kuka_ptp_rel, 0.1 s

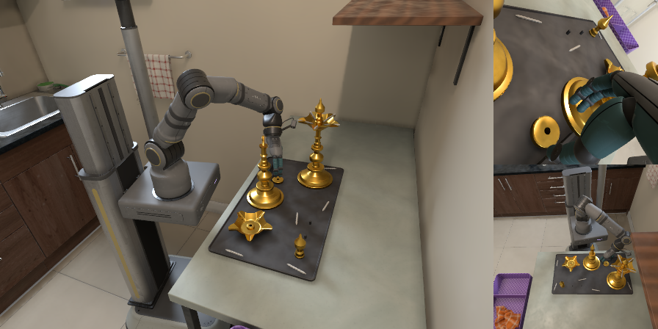R joints 19 31 60 109 -57 87 142, 420 96 57, 0 0 -100, 18 -98 0, 53, tips 13 7 104, 20 72 105, 5 72 105. Torso joints 465. Base. Camera 543 -799 660, -21 81 -54, 98 21 -6

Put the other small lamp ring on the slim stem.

PTP_REL {A1 0.20, A2 0.18, A3 0.27, A4 0.05, A5 -0.18, A6 0.11, A7 0.13}
GRIP(53.1)
